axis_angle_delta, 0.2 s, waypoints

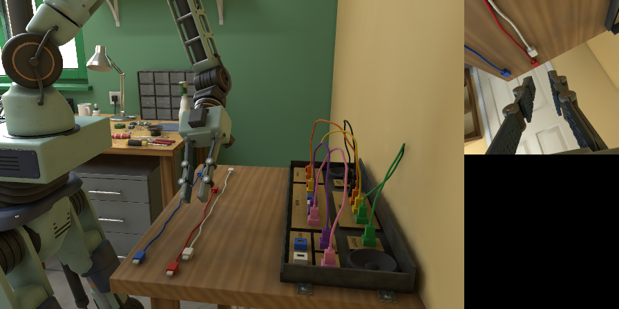R 377 -54 106, 3 -76 -65, 98 -12 18, 24. Base. Camera 567 -712 384, -17 94 -29, 98 17 -1

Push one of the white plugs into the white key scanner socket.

position: -0.2 -1.1 -3.5; rotation: -0.08 0.79 0.61 10.7
base: 0.0 0.0 0.0
